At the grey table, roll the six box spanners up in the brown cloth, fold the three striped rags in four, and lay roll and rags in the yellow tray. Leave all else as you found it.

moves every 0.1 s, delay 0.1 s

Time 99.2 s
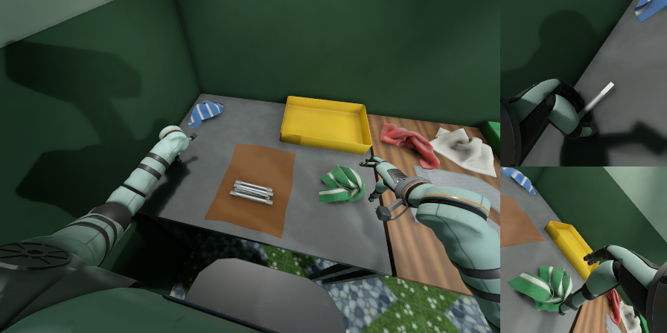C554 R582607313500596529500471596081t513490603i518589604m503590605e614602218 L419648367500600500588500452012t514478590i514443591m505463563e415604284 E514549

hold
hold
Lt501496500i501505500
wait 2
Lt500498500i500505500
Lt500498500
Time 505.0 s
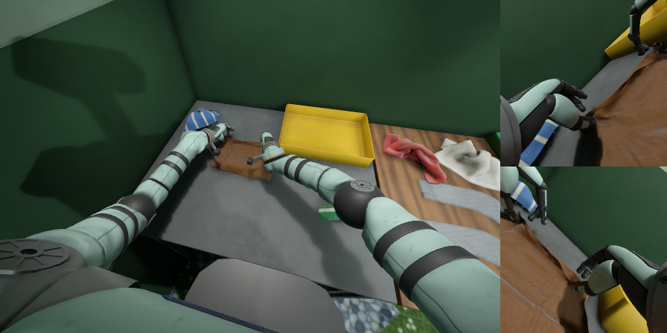C554 R508638381492588547504453588017t510524605i517556606m504553605e548578284 L470638394531588536460547421029t509477605i518423608m503447605e422602292 E514549

Li500502500
Li500504500
Li500503500
Li500504500
Li500505499
R501496498t502494500i500499500m500508500 L501497499t504512500i500505498m500486500
R501495499 L501495500t504518500i500498498m500481500
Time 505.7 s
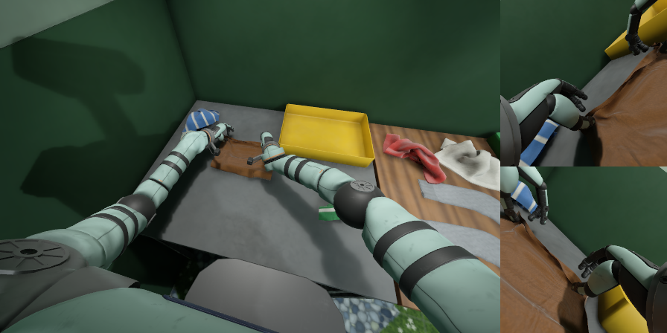C554 R508638381492588547504453588022t510523604i518562605m504553605e548578284 L470638394531588536460547421026t509477605i518429607m503447605e422602292 E514549

R502492499t502495500m500506500 L501492500t503521500i500490499m500478500
R502488499 L500488500t501520500i500485500m500479500
R504485498 L501485499500499501500t500519498i499487499m500481500
R506482495499498500500 L502483496498499502500t500512498i500490498
R510479490498494499500 L504481490496498503500
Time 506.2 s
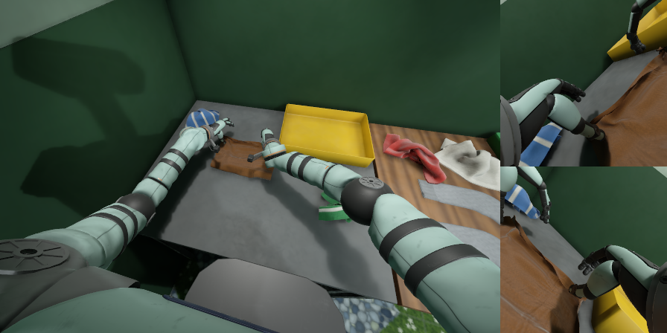C554 R509633381491588547503453588031t512518604i518562605m504561605e556575286 L470634394530588536460546421079t513507604i518416606m503414606e422602292 E514549

R513476483498491499500e544482505 L505479484494497504500
R516475477497490499500 L505479480492496505500
R519478473497488498500 L507480477490496506500
R522481471497486498500 L509483475490496507500e511505497
R524487470497485498500 L511488474491496506500
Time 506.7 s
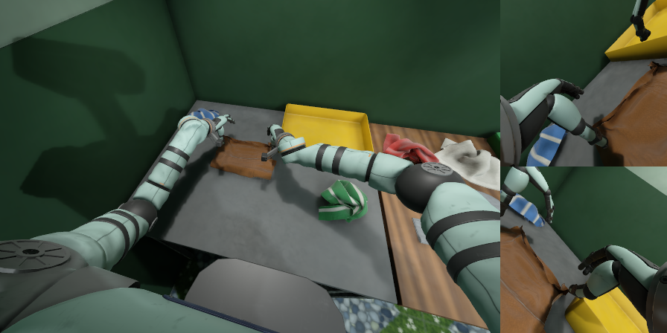C554 R516622372487590542488457589031t512518604i518562605m504561605e577566286 L472624386521594526462532413081t513510603i518411604m503411605e423604289 E514549

R525492470498485498500 L514492474492496506500
R527497470499484498500 L515495474492496506500
R528499469499484498500e534483482 L516496473492497505500
R528500469499484498500e530483482 L516497473492497505500
R526499471499484498500 L515497475492497505500
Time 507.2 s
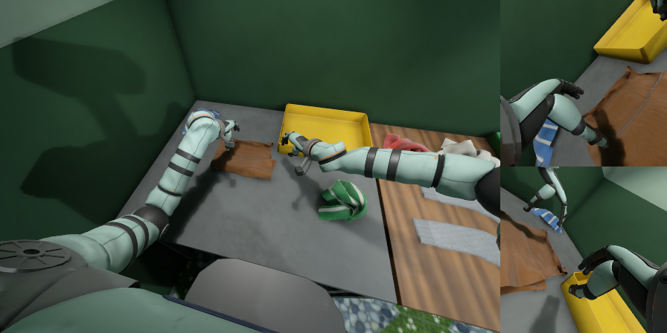C554 R531619353479592534458460582031t513518604i518562605m504561605e602555275 L479621370507599511467513407081t513510603i518411604m503411605e432608285 E514549

R524499474499485498500 L513497477493497504500
R519500479500488498500 L510497482494498503500
R513500485500492499500 L507498488496499503500e507499501
R507499491499496499500 L504499493498499502500e501498503
R503499497
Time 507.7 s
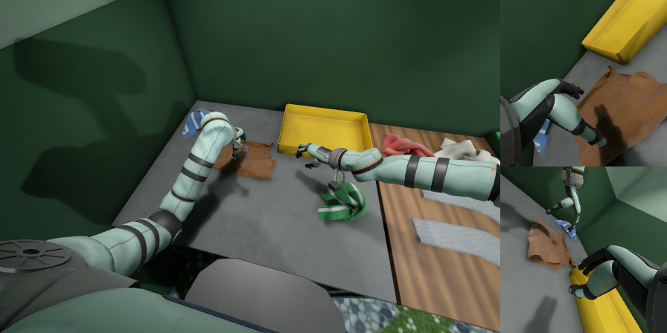C554 R540619343475592529441462571031t513518604i518562605m504561605e610551268 L484620360501600501470501404081t513510603i518411604m503411605e438610284 E514549

R500499499 L499498499
hold
hold
hold
hold
R498499500 L499500499
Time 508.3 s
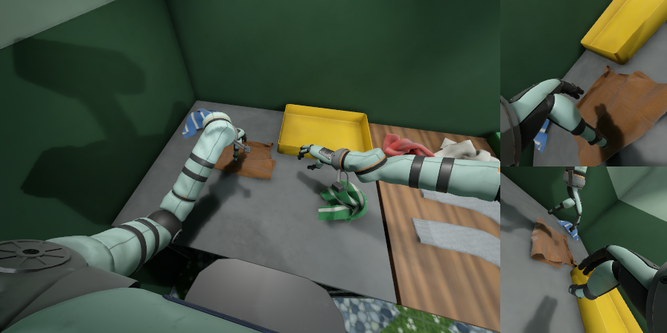C554 R541619342476593528440463571031t513518604i518562605m504561605e610550268 L485620360500600500471500404081t513510603i518411604m503411605e438609285 E514549

hold
R499499500
hold
hold
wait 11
L500504497
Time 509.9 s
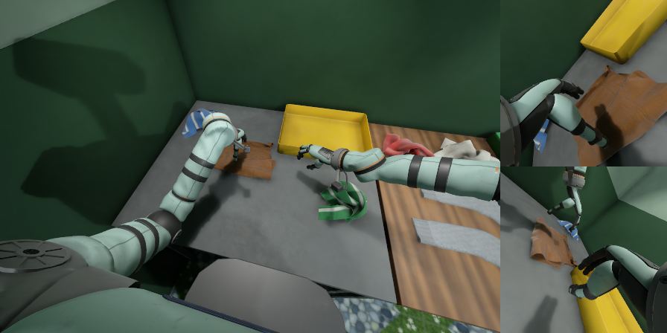C554 R541620342476593528440463571031t513518604i518562605m504561605e610551268 L485621360500600500471500404081t513510603i518411604m503411605e438610284 E514549

L501511495500499500500
L502516493501498500500
L503519492
L503521492501499499500
L503520493502499499500
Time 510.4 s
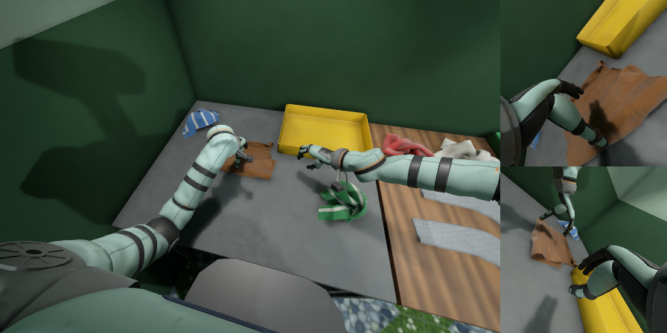C554 R541620342476593528440463571031t513518604i518562605m504561605e610551268 L486629357500600501473501404081t513510603i518411604m503411605e437612280 E514549

L501516494501499500500
L500512497
L500510498
L500508499
L500508499
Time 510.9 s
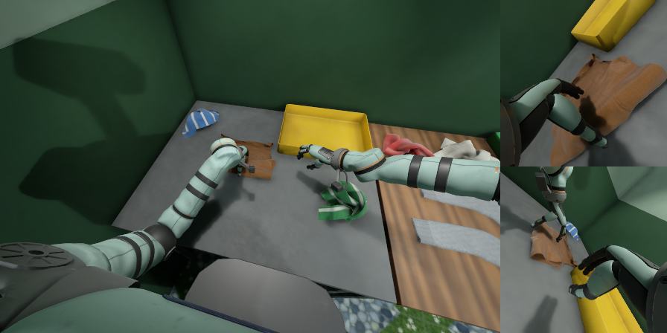C554 R541620342476593528440463571031t513518604i518562605m504561605e610551268 L487638355500600502474502403081t513510603i518411604m503411605e435614276 E514549

L499508499
L499506499
L500504499
L500502499
hold
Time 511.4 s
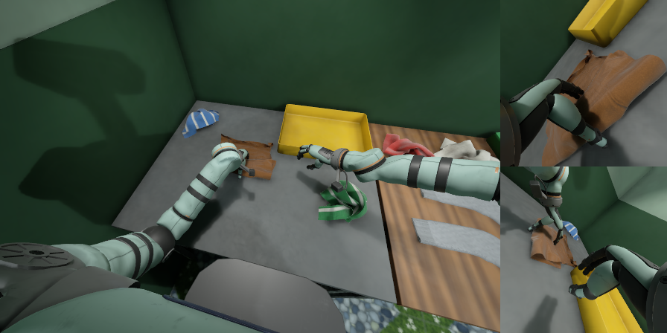C554 R541620342476593528440463571031t513518604i518562605m504561605e610551268 L487642355500600502474502403081t513510603i518411604m503411605e434614276 E514549

hold
Lt500496501i500502501m501501500
L499498498t500491501i500509501m501505500
L499498497t500491501i500508501
Lm500505500
L499499498t500495500i500505500m500505500
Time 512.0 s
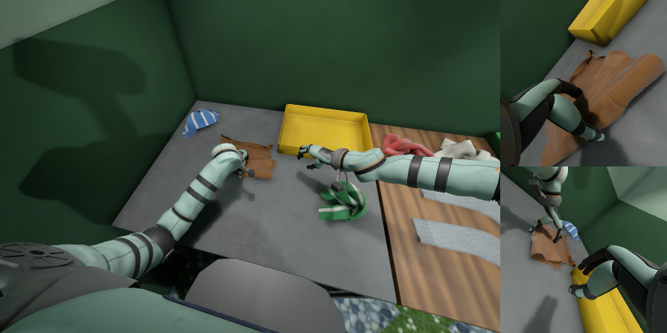C554 R541620342476593528440463571031t513518604i518562605m504561605e610551268 L487642354500600502474502403073t513502604i518419605m504415605e434614275 E514549

L499499497t500495500i500506500m500505500
Lt500494500m500505500
L499499498t500493500i500506500m500505500
L499499497i500506500m500505500
Lt500493500i500507500m500505500
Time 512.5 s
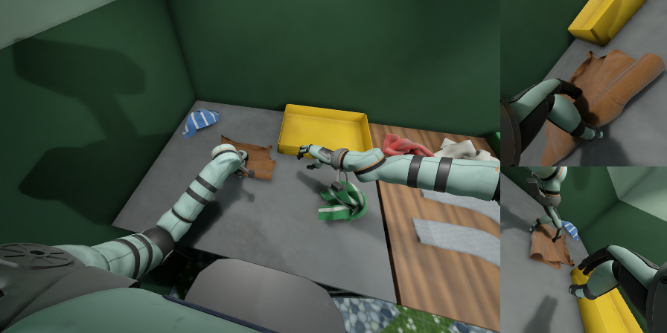C554 R541620342476593528440463571031t513518604i518562605m504561605e610551268 L486642354500600502474502403064t513499604i518423605m504421605e434614275 E514549

L500499498t500493500i500507500m500505500
L499499498i499507500m500505500
L499499498t500493500i499507500m500505500
L499499498m500505500
L499499497t500493500i500506500m500505500
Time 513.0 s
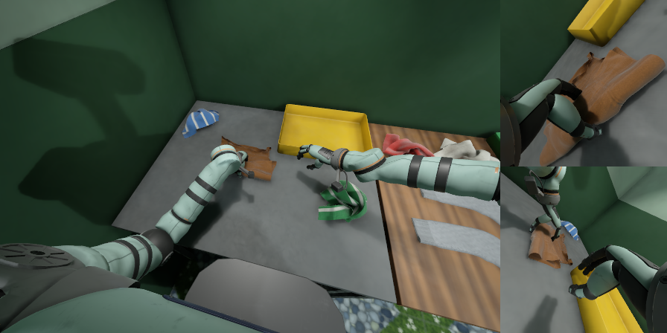C554 R541620342476593528440463571031t513518604i518562605m504561605e610551269 L486642353500600502474502403052t512494604i517430605m504428605e433615274 E514549

Lm500505500
L500499498t500494500m500505500
L499499498t500494500i500505500m500505500
L499499497i500505500m500505500
Lt501495500m500505500
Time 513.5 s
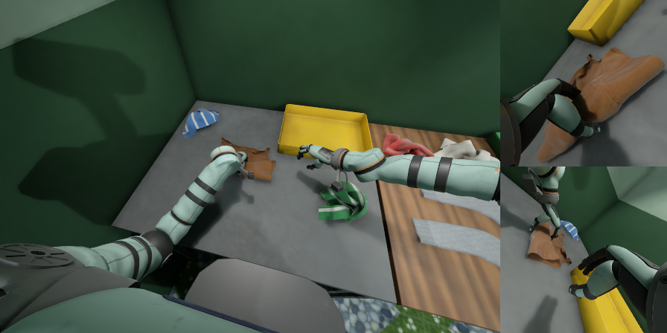C554 R541620342476593528440463571031t513518604i518562605m504561605e610551269 L486642352500600502474502403044t512491604i518434605m504434605e433615273 E514549

Lt501495500i500505500m500505500
Lt501495500m500506499
Lt501494500i500505500
Li500505500m500505500
Li500505500m500505500
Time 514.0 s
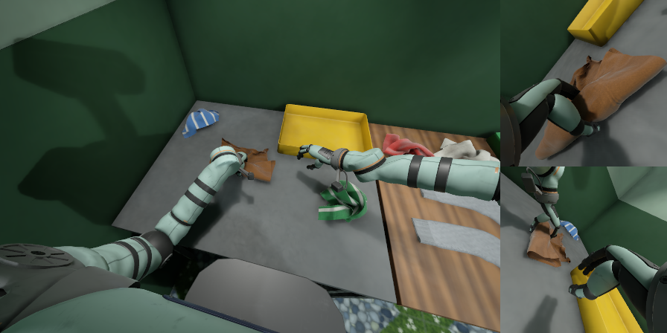C554 R541620342476593528440463571031t513518604i518562605m504561605e610551269 L486642352500600502474502404038t512489604i518439605m504439605e433615273 E514549

Li500505500
Lt501499500i500505500m500506500
Li500506500
Li500506500m499506500
Li500507499m499507499
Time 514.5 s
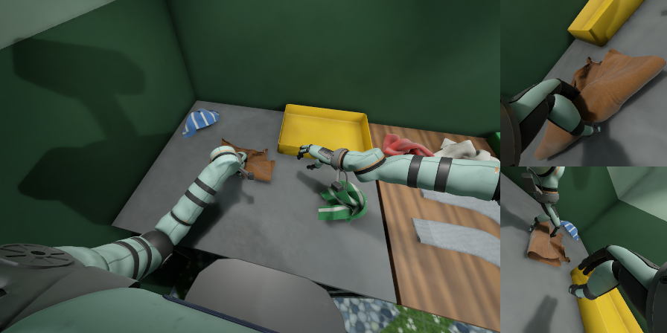C554 R541620342476593528440463571031t513518604i518562605m504561605e610551269 L486642352500600502474502404036t513491604i518443606m504443606e433615273 E514549

Li500503499m500507499
Lt500494500i500504499m500503499
Lt501485499i500509498m500504498
Lt501477497i500513496m500507497
L499499498t501474496i499515495m500508497
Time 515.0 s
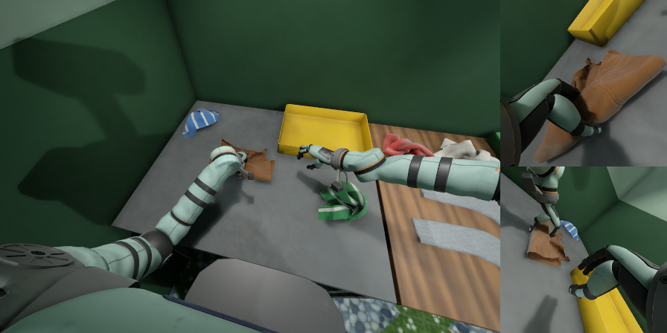C554 R541620342476593528440463571031t513518604i518562605m504561605e610551268 L486642352500600502474502404035t513493604i518446606m503445606e433615273 E514549

L499497499
L499494499i499515495
L500492499m501508497
L500492499i500516495
L500491499
